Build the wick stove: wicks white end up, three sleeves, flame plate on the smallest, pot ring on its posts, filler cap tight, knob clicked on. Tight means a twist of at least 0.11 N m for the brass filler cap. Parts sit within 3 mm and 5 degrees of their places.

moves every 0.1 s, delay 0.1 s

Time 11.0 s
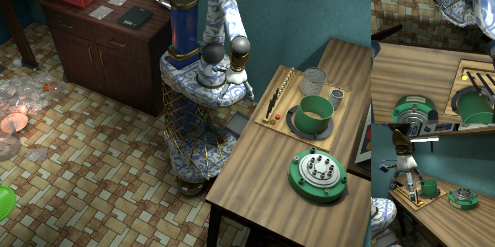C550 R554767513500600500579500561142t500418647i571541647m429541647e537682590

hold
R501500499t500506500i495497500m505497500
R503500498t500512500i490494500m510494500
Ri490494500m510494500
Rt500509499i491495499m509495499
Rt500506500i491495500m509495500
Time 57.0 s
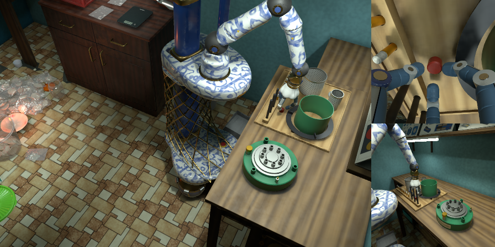C550 R625826551490599502527505404028t500478647i519511647m481511646e597691564

R500509500t500503500i497498500m502499501
R500507500t500505500i495497500m504498501
Rt500505500m504498500
R500501500t500505500i495497500m505497500
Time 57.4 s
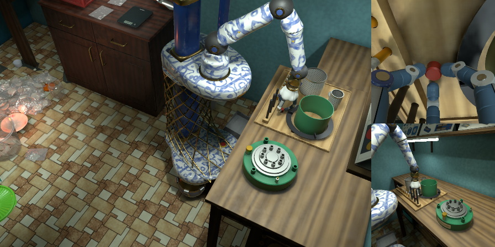C550 R625829551490599502527505404022t500481647i516510647m483510647e599693564

Rt500501500i499499500m505497500
Rt500502499i498498499m501499499
R501500501t500505498i494496497m505497497
R504500506t500509496i489493494m509495494
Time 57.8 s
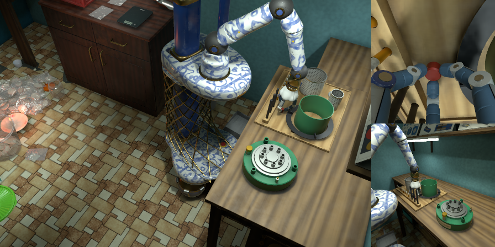C550 R625829551490599502527504404019t500482647i516509648m485508647e599693564

R508500511i489493494m510495495
R510500514t500506498i492495496m507496497
R510501514t500505498m505497498
R510501514
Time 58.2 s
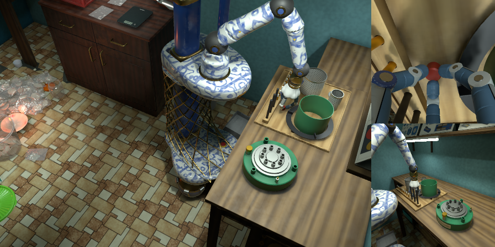C550 R629829555490599502527504404016t500484647i514509647m487507646e600693566

R511501514
R511501514i493494496
R510501514
R510501514
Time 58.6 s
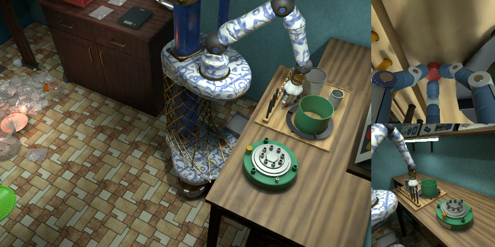C550 R633829561490599502527504404016t500484647i514509647m487507646e602694570

R509501513
R506501508
R502501503
hold
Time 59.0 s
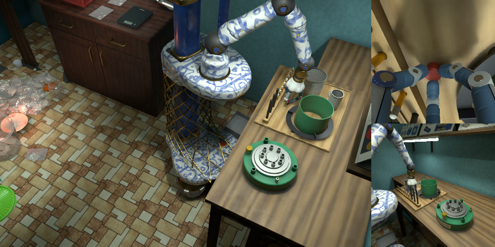C550 R636829565490599501527504404016t500484647i514509647m487507646e603695574

hold
Rt500503499i496497498m503499499
Rt500499500i499500500m501500500
Ri501500500m499500500
Rt500498500i501501500m498501500
Rt500498500i502501500m498501500
Rt500497500i503501500m497502500
Rt500496500m496502500
Rt500498500
Rm498501500
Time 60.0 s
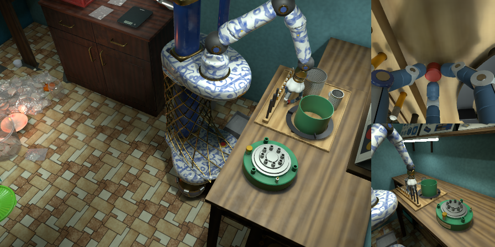C550 R636829565490599502527504404023t500480647i518511647m484509646e603695574

hold
R500494500t500498500i502501500m498501501
R500484500
R499479500
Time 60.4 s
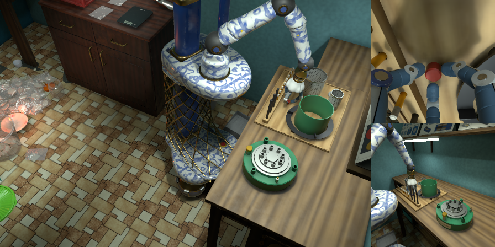C550 R636828565490599502527504404026t500479647i519511647m482510646e603695574

R499480499i501500499
R499487499499507497500
R498495500498519492500
R498504500498520491500
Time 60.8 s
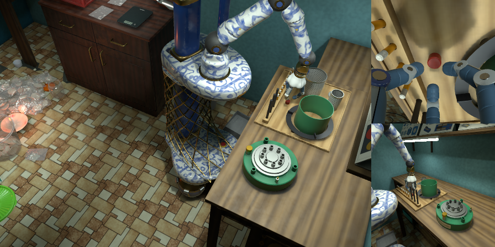C550 R636821565492600501523503403029t500477647i520511647m480511647e598689575

R499511500498511495500
R500512500
R500507500
hold
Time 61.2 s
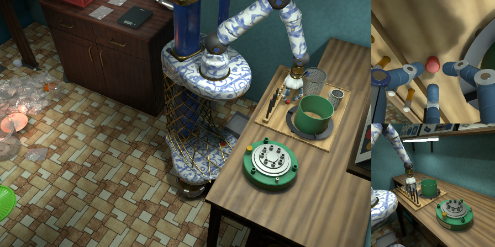C550 R636824565500600499505499400030t500477647i520511646m480511647e598689576

hold
hold
R500506500
R500512500
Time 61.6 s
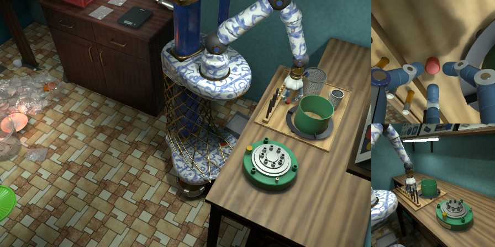C550 R636825565500600499505499400030t500477647i520511646m480511647e598690576

R500514501
R500512501t500503500i498499500m503499500
R500508500t500505500i496498500m505498500
R500505500t500505500
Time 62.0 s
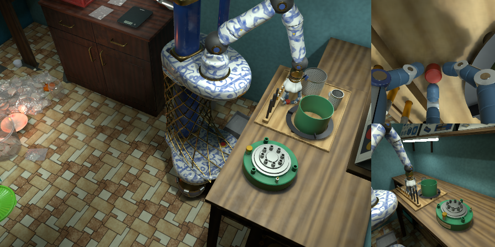C550 R636830565500600499505499400028t500478647i520511646m481511647e601693575

R500503500t500505500i496498500m505497500
Rt500505500i496498500m505497500
Rt500502499i497498499m504497498
Rt500507496i491495495m510494494
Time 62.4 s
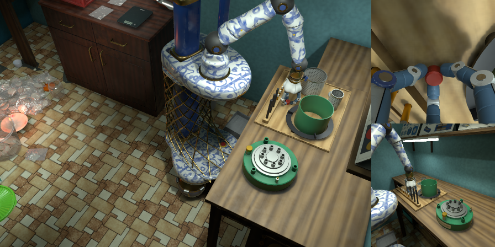C550 R635831565500600499505499400020t500483647i517510647m485509648e602694575

Rt500511493i485491491m516491490
Rt500513494i484491491
Rt500512494i485492492m515491491
hold
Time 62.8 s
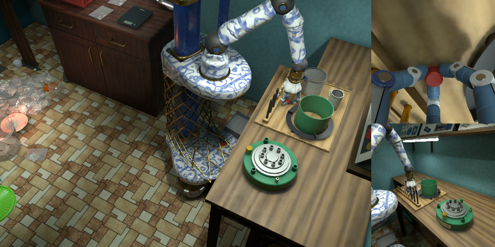C550 R636831565500600499505499400017t500484646i516508646m486509646e602694575

R500499500
R500495500
R499489499
R498474495500501500500
R496459489500503500500
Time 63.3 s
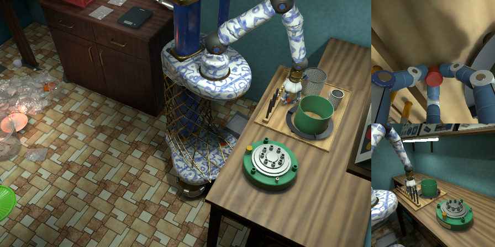C550 R636829565500600499505499400017t500484646i516508646m486508646e601693575

R492449479500504500500
R489448469500505501500
R485456458500505501500
R481467449500505501500
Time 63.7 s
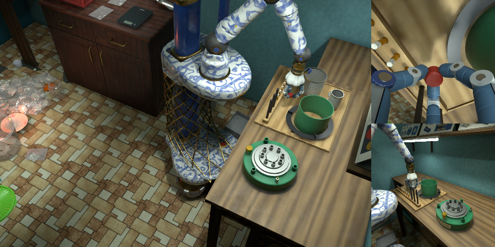C550 R633810557501600499500499400017t500484646i516508646m486508646e588681574

R478480443500505501500t500511495i484493492
R477491440500505501500
R478498438499505501500
R479501438499506500500
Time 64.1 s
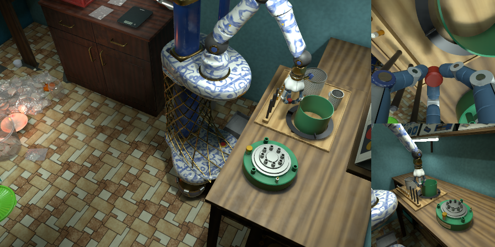C550 R624800534501600500493500400017t500484646i516508646m486508646e579677566

R481500438499506500500
R482499437499505500500
R484498437499505500500
R485497437500505500500
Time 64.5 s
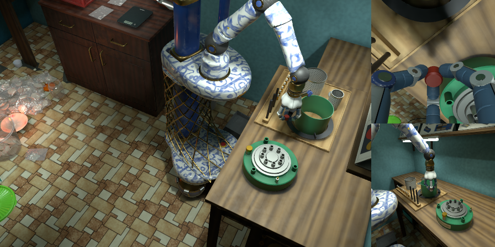C550 R616800507500600499485500401017t500484646i515508646m486508646e579681553

R484496437500505500500
R483496437499505500500
R483497438499505500500
R483498438499505500500
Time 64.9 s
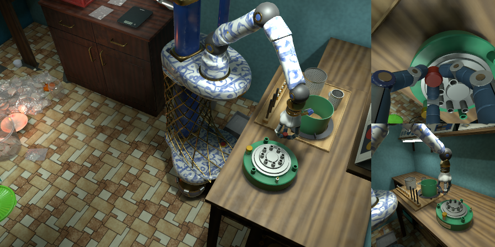C550 R609799480500600500477500403017t500484646i515508646m486508646e579688539

R482501437499506500500
R482505439499506500500
R485509445499505499500
R488513453499504499500
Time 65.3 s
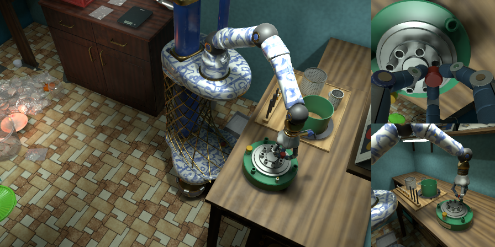C550 R602799454499600500469500405017t500484646i515508646m486508646e577702523

R492516468
R496516482
R499510493
hold
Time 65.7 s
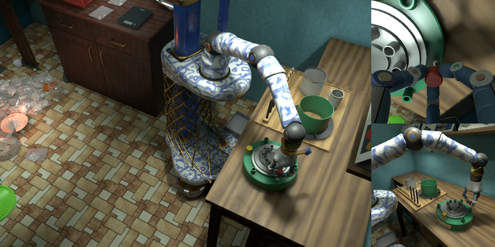C550 R598805439500600500466500406017t500484646i515508646m486508646e575716513

R500500500499500500500
hold
R500499500499500500500
hold
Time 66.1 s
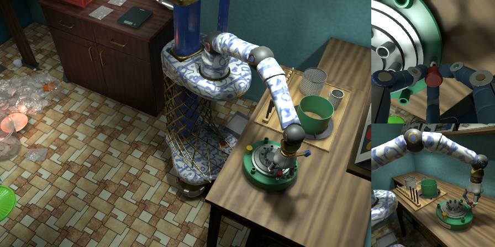C550 R598806439500600499466499406017t500484646i515508646m486508646e575717512

hold
R500505500500500499500
R499510500500500497500
R498511500
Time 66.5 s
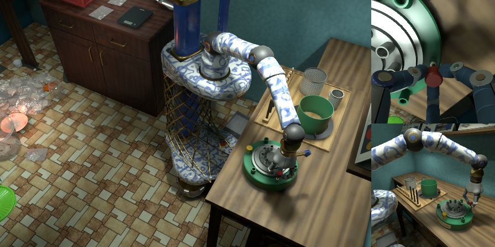C550 R598807439500600499466499406017t500484646i515508646m486508646e575716512

R499508500
R501507500
R501506500
R500505500
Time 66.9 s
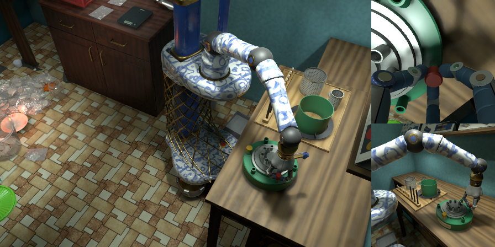C550 R598811438503600499466500406017t500484646i515509646m486508646e574718512

hold
hold
hold
R500499500501500500500t500506497i492497496m508496496
Rt500499500i499500500m501500500
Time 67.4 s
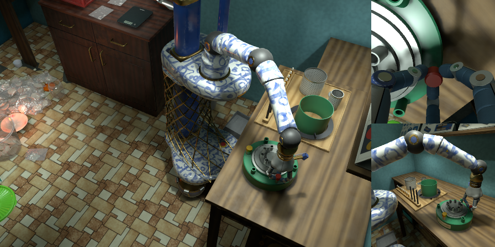C550 R598812438503600499466500406017t500484646i515509646m485508646e574718511

Ri501500500m499500500
Rt500498500i501501500m499501500
Rt500498500i502501500m499501500
Rt500498500m499501500
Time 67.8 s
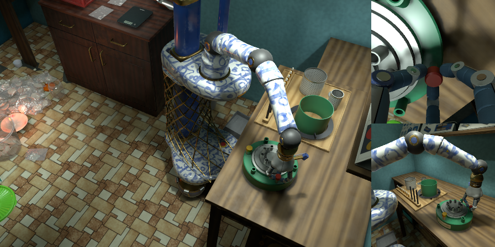C550 R598812438503600500466501406021t500482646i517509646m484509647e574719511

hold
Rt500499500m499501500
R500495500t500495500i503502500m496502500
R500485500i504502500m496502500
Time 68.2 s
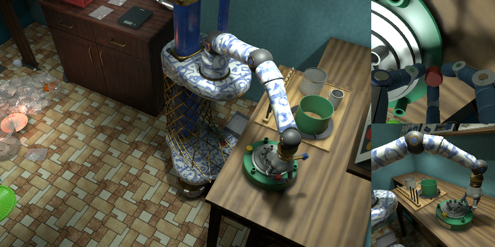C550 R598812438503600500466501406024t500480646i518510646m483510647e574719511

R502476509t500501500i499499500m501499500
R507471524t500505499i494497498m507496498
R513474540500499500500t500501500i499500500m502499500
R517484553t500504500i497498500m503498500
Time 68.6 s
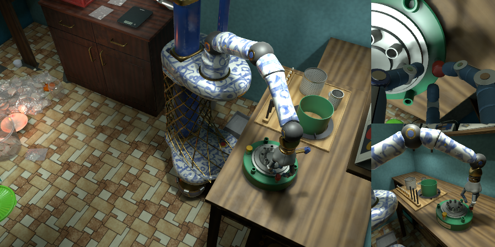C550 R600802445503600499466500406023t500480646i517510645m483509646e575705519

R520493560500499501500t500502500i498499500m503498499
R521498563501498501500t500508497i491495496m510495495
R520500563t500501501i499499501m501500501
R520501563501499501500t500502499i497498499m503498499
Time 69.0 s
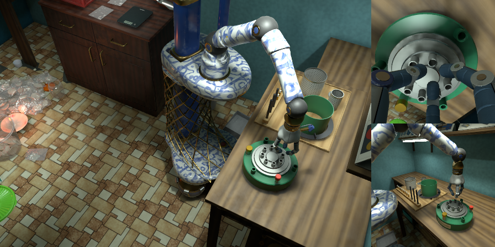C550 R607799467503600498468499405016t500483645i515508645m487507645e578694532

R521501563501499501500t500497502i503502503m495502503
R521502563501498501500t500499501
R520502563
R519502563501499500500
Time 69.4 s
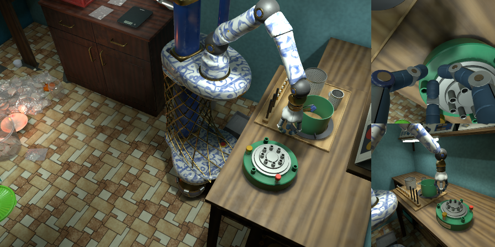C550 R615800493502600499470499405016t500483646i514508646m486507646e580684547

R519501563501499500500
R519501563501498500500
R518502563
R518502563501499501500
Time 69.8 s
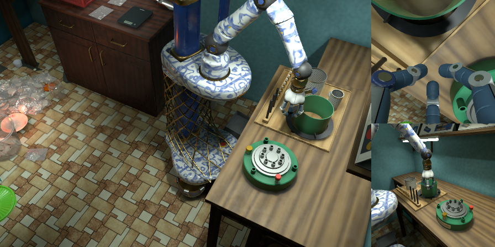C550 R623800520502600499472499404018t500483647i515509647m485508646e581679560

R518502563501499501500
R517502563501498501500
R516503563
R517503564501499500500
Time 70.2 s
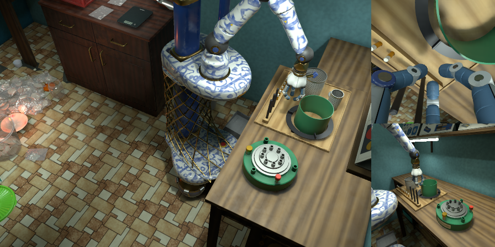C550 R632801551501600499474499403018t500483647i515509647m485508646e583677576

R517503564501498500500
R517503563
R517504563501499500500
R518504563501499500500
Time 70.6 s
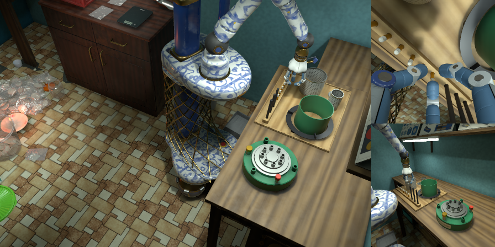C550 R638803574500600499476499403018t500483647i515509647m485508646e585679585

R518506562501498500500
R519507562
R518510558500499500500
R516514551500499500500
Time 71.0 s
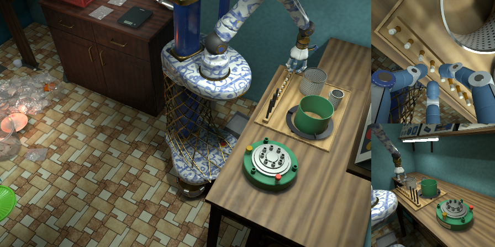C550 R646805601500600500478500402018t500483647i515509647m485508646e589684597

R512517538
R507518521501499499500
R503514509
hold
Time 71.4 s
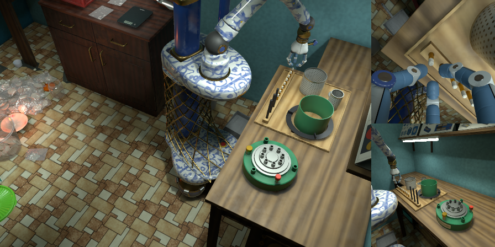C550 R651812617500600499479499402018t500483647i515509647m485508646e595691606

R500501500
hold
hold
hold
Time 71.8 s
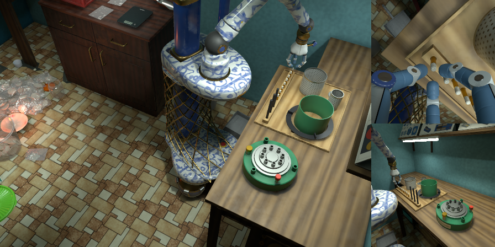C550 R651814618500600500479500402018t500483647i515509647m485508646e596692607

R500506500
R499513500
R499516500
R499514499t500503500i497498500m502499500
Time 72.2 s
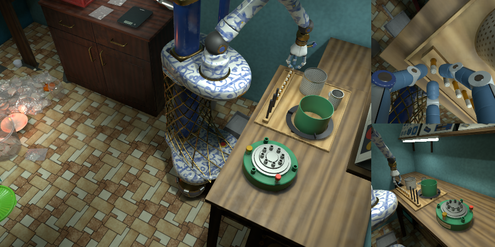C550 R651816618500600500479500402018t500483647i515509647m485508646e597694607

R499509499t500505500i495497500m504498500
R499506499t500505500
Rt500505500i495497500m505498500
Rt500505500i495497500m505498500
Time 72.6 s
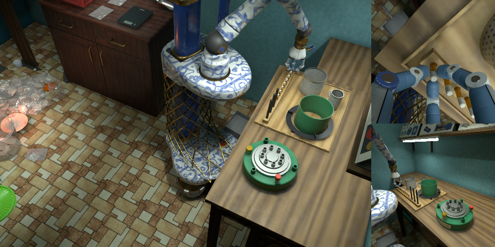C550 R651821618500600500479500402011t500487647i511507647m488507647e599696608

Rt500505500i495497500m505498500
Rt500502499i496498498m503498498
R500500500t500507496i490494493m509494494
Rt500511492i484491488m515491489
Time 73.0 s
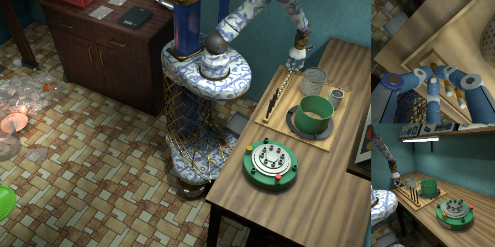C550 R651821618500600500479500402005t500490648i509505648m490506648e599696607

Rt500513492i483490488m516491489
Rt500512493i484491489
R500499500
R500494500
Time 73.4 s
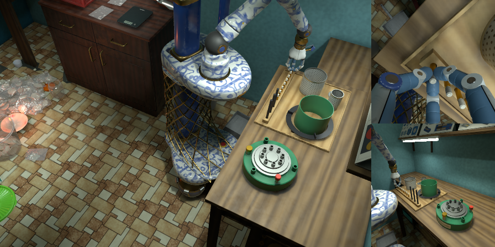C550 R651821618500600500479500402003t500490646i508505646m491505646e599696608

R500488500
R499484500
R499481499
R499469493
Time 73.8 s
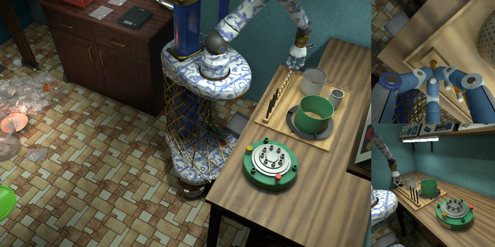C550 R651816618500600500480500402003t500490646i508505646m491505646e596692607

R497459484
R493460468
R490469453
R487480443
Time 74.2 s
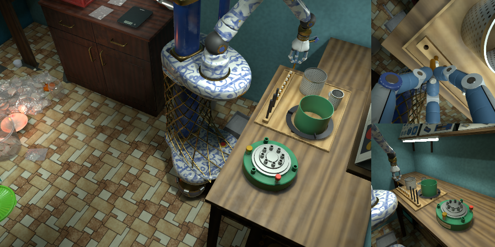C550 R649802611501600500480500402003t500490646i508505646m491505646e589685601

R485487440
R482492440
R480493440
R479494440
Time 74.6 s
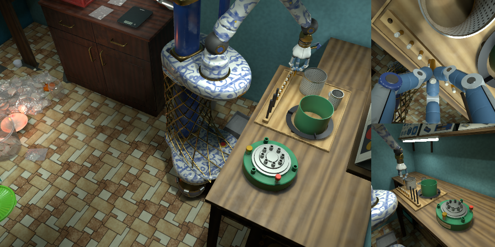C550 R643796586501600500480501402003t500490646i508505646m491505646e583678589

R478494441
R478494441
R478494441
R479494440
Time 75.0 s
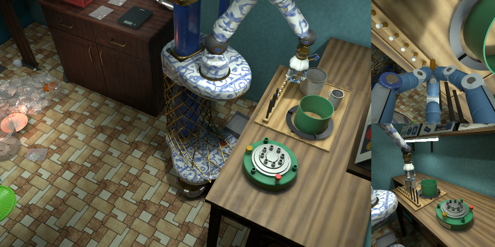C550 R634793561501600501480501402003t500490646i508505646m491505646e577674579

R479494440
R480493440
R480493441
R480493441
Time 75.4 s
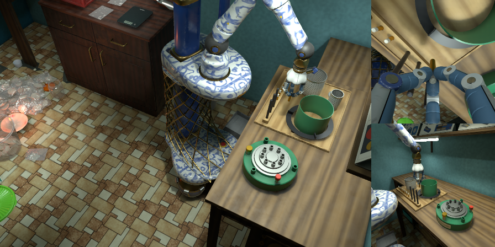C550 R625790536500600501479501402003t500490646i508505646m491505646e574674570

R480492440
R479492441
R478493442
R478493441
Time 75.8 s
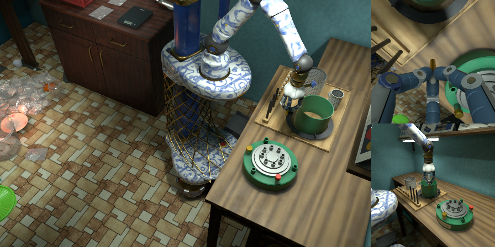C550 R617787511500600501480501402003t500490646i508505646m491505646e574676560

R477494441
R477495441
R478497442
R478500442
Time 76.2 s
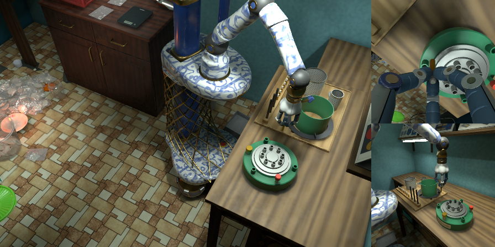C550 R607785485500600501479501402003t500490646i508505646m491505646e575681547

R478503442
R480507448
R483512457i485490490
R490515472
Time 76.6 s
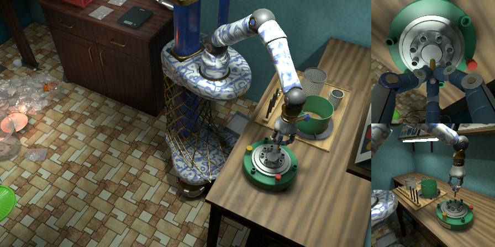C550 R598786462500600501479501402003t500490646i508505646m491505646e574691532

R495515486
R499509496
R500503499
hold
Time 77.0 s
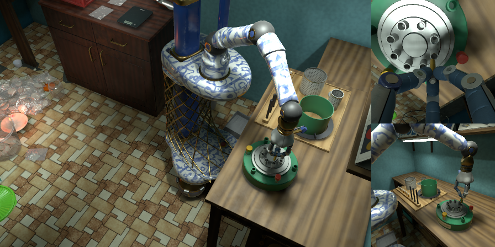C550 R595791454500600501480501402003t500490646i508504646m491505646e574697525

R500500500499500500500
hold
hold
R501505500499500499500
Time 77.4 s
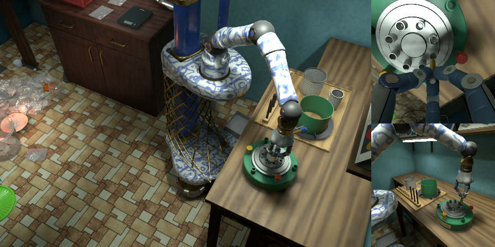C550 R595792453500600500480500402003t500490646i508504646m491505646e574697525

R502510500
R502514500499500499500
R501515500
R500516500
